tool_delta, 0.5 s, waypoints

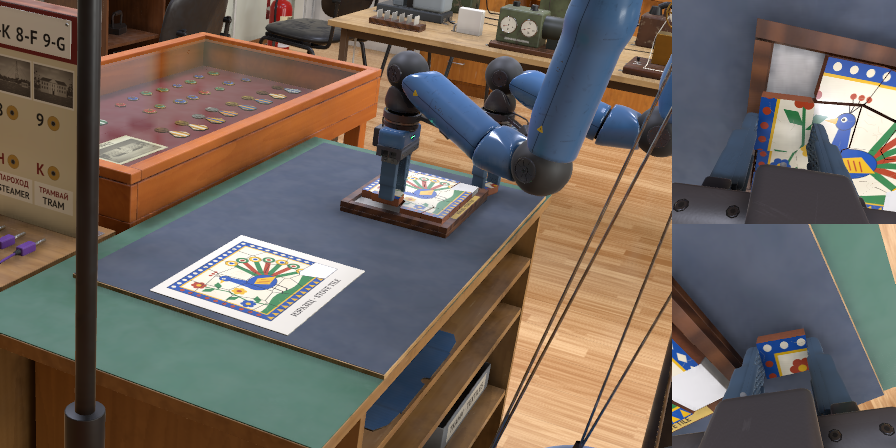R 379 656 1953, 0 100 0, 71 0 70, 41. L 171 624 1762, 0 100 0, 41 0 91, 47. Base. Camera 687, 4 37 93, 99 -10 0

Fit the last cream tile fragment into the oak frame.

R500500499500500500490 L496504510497501500490 B500500500
